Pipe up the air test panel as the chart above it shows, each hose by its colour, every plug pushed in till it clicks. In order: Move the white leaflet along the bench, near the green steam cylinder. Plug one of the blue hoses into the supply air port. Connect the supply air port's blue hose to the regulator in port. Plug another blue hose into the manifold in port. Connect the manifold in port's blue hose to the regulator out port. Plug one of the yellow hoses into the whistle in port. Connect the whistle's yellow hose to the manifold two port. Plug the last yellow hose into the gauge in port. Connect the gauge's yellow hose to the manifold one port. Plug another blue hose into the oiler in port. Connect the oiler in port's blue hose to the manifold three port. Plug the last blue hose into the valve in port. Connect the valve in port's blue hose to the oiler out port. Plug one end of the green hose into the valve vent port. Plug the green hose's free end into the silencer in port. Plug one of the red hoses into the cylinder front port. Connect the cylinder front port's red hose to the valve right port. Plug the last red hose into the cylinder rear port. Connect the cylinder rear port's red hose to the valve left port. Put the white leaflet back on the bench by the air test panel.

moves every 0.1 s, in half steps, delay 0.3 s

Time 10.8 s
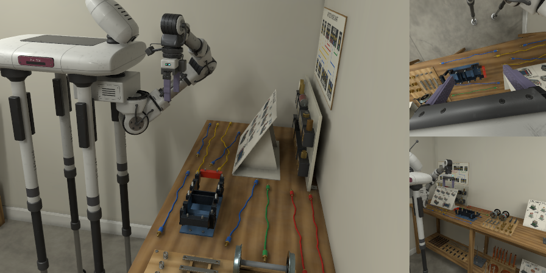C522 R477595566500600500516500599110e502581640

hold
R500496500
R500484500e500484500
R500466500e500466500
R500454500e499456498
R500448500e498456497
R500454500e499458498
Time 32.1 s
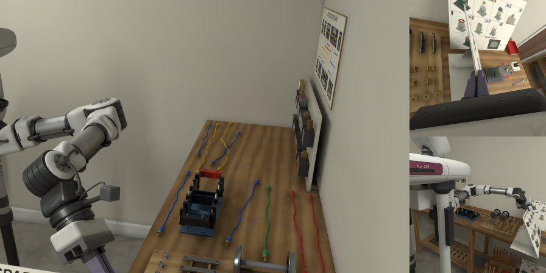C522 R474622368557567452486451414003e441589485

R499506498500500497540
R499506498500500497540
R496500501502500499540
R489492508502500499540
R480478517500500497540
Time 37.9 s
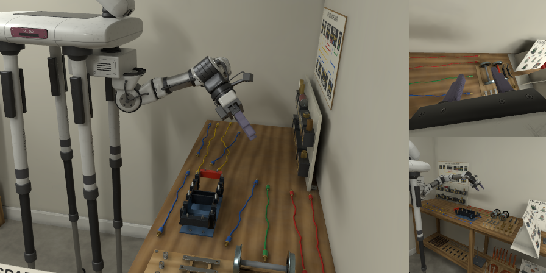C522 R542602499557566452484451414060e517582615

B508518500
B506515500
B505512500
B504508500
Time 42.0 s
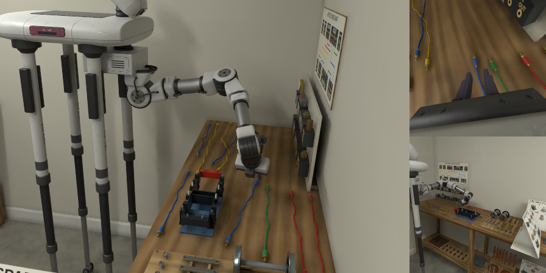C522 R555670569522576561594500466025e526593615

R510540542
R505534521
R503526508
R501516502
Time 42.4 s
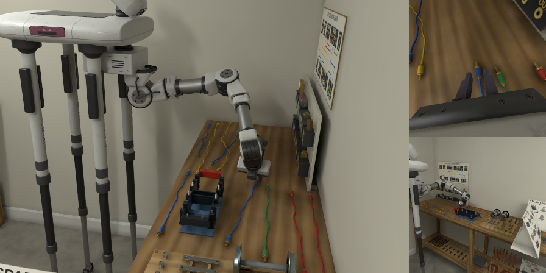C522 R558679580520577561595500469025e528596623

R500508500
hold
R500506500498500501475
hold
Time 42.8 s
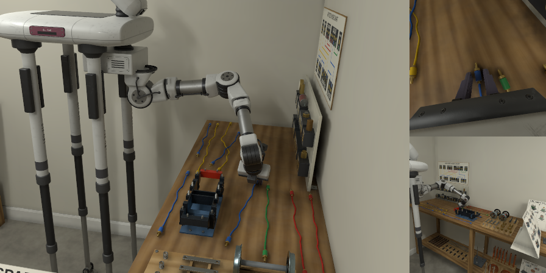C522 R558682581520576561595500469025e528598623

hold
hold
hold
hold
hold
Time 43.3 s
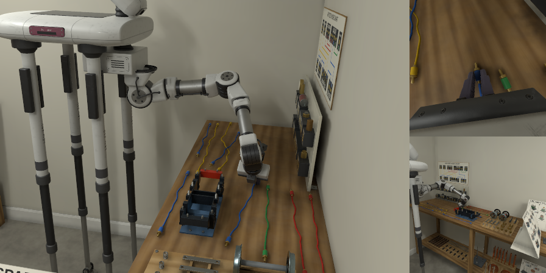C522 R558682581519577561595500469012e528598623

hold
R503490500
R504472502
R504456512500504500500
R506450530500508500500
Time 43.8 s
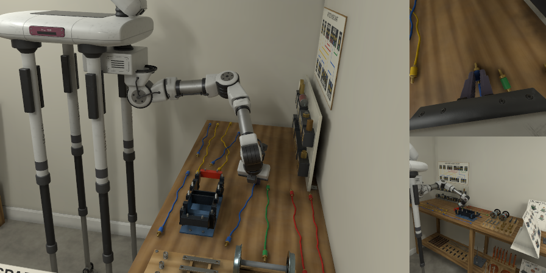C522 R558682581519577561595500469012e528598624

R517462559500516500500
R527476586500522500500
R530484601501526502500
R530486601501528502500e479476605
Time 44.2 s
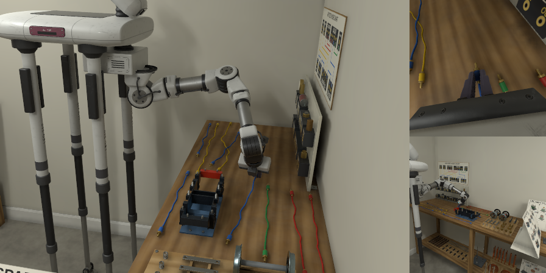C522 R559673585523577559594500465012e527590632

R529486600502528499500e476496615
R529488600502528499500e470512621
R529490600500528500500e459508619
R529492600500528500500e451514615
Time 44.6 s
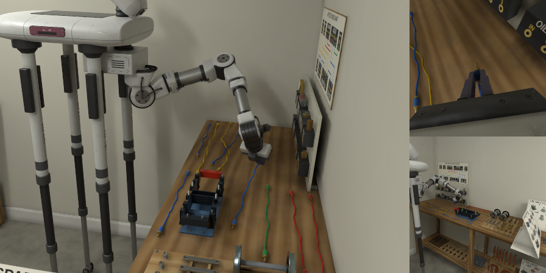C522 R566670606534577554585500447012e523584655

R529492600500528500500e443506606
R529494600500528500500e434496598
R529492600500528500500e429510597
R529494600500528500500e424516593
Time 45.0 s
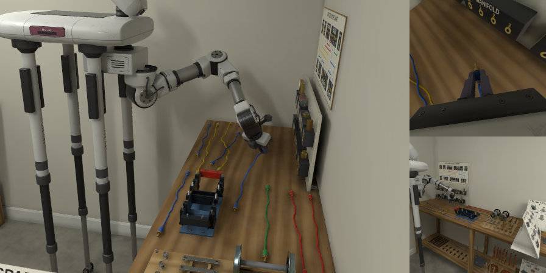C522 R572668628545577546572500430012e512587680

R529496600500528500500
R529498600500528500500
R529498600500528500500
R526498599500528500500
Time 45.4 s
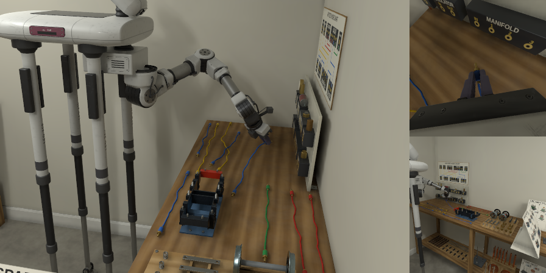C522 R578666650553577535556500417012e497588699

R527500601499528498500e434498539
R526502599499528498500e443498530
R528500598500528500500
R526502599500528500500
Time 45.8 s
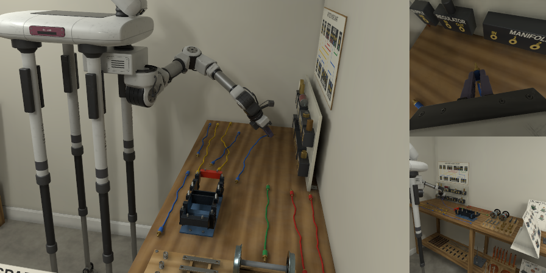C522 R585666674560577522534500406012e482588709

R527502601500528500500
R527504601500528500500
R526506599502528499500
R526506599502528499500
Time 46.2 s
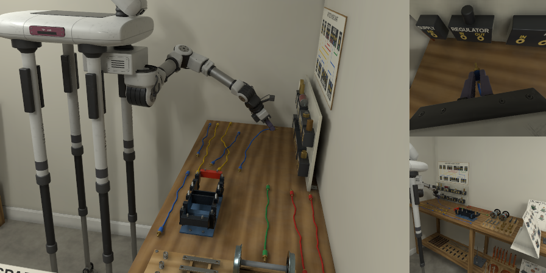C522 R590666693563577510517499401012e474589713

R526508596503528500500
R528510585502526499500
R535512556502520499500
R538512527
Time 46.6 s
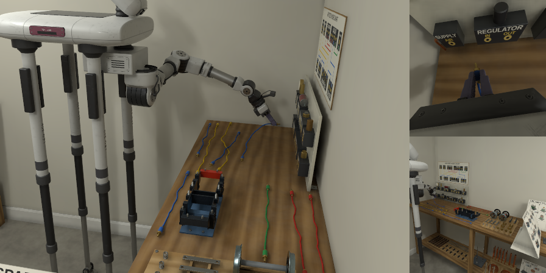C522 R596667715564577497496499400012e472602717

R535508505503504500500
R525506497
R515504497500500500500
hold
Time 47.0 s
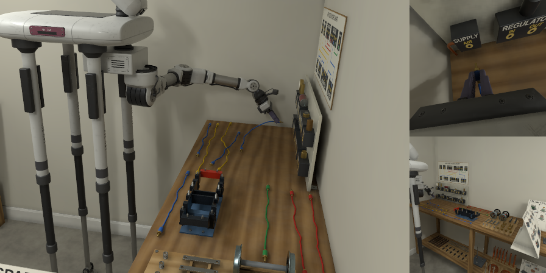C522 R603670725563577490485499401012e480612714

R503500500
hold
hold
hold
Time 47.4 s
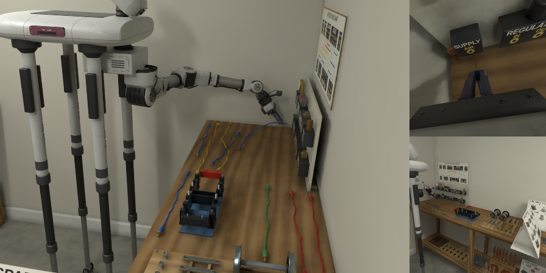C522 R606670724563577490484500401012e482613713

hold
hold
hold
hold
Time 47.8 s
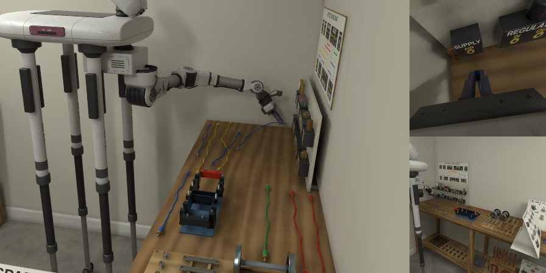C522 R606670724563577490484500401012e482613713

hold
hold
hold
hold
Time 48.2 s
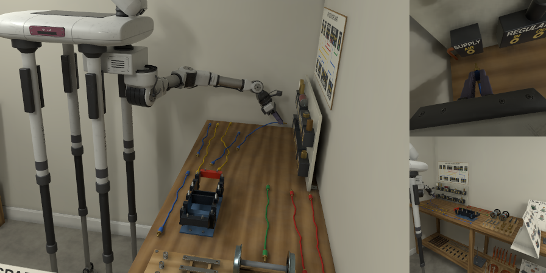C522 R606670724563577490484500401012e482613713

hold
hold
hold
hold
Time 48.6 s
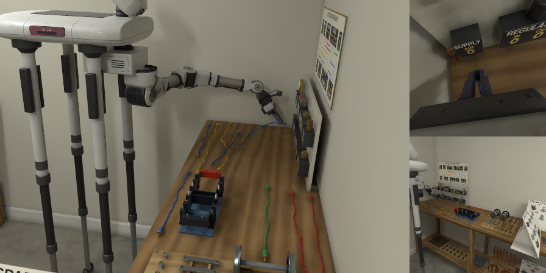C522 R606670724563577490484500401012e482613713

hold
hold
hold
hold
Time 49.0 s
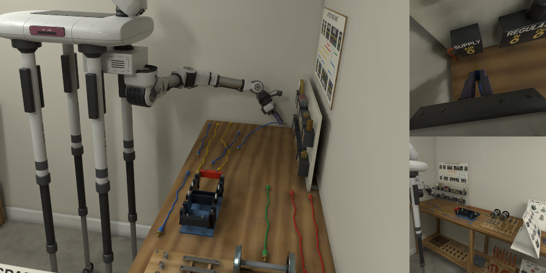C522 R606670724563577490484500401012e482613713

hold
hold
hold
hold
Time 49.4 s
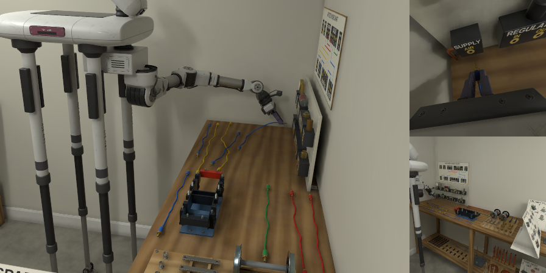C522 R606670724563577490484500401012e482613713

hold
hold
hold
hold
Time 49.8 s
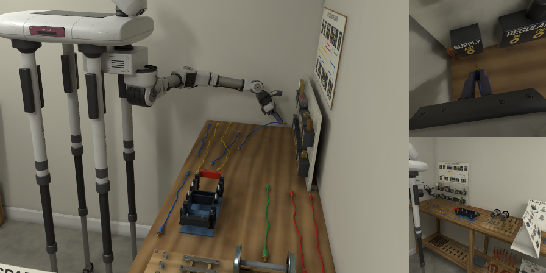C522 R606670724563577490484500401012e482613713

hold
hold
hold
hold
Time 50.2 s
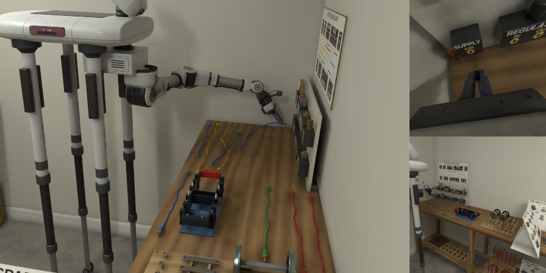C522 R606670724563577490484500401012e482613713

hold
hold
hold
hold
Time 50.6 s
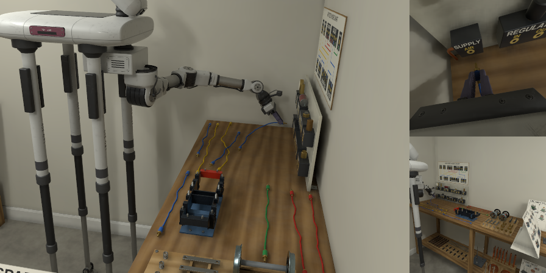C522 R606670724563577490484500401012e482613713

hold
R508496501500502500500
R518492502499502498500
R526490502500502497500
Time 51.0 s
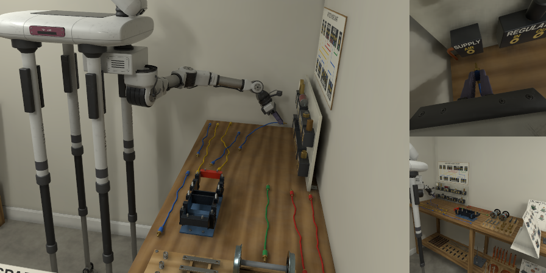C522 R606670724563577490484500401012e482613713

R527492503500502497500
R524494500
R520498498
R522500497502500499500
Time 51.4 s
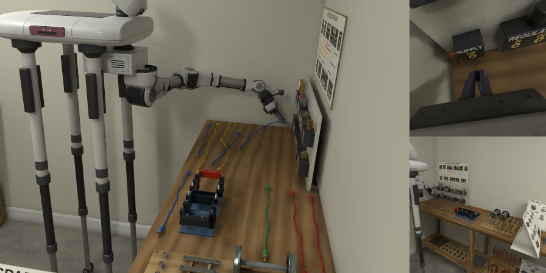C522 R610669725564576489483500402012e487614710

R523500498
R525498494
R524498495
R521500495
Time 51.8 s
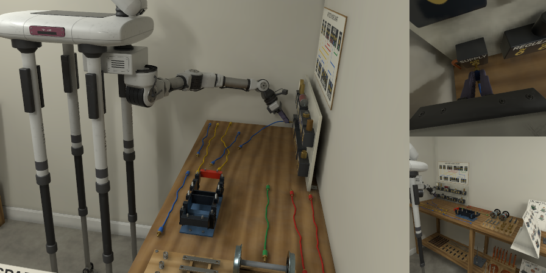C522 R614668725564576488482500402012e492615707

R519500496
R509498499
R504498499
R500498500
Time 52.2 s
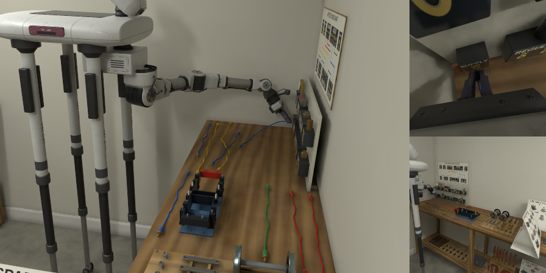C522 R617669724563576488482500402012e494615705

R497498500
R497498500
R497498500
hold
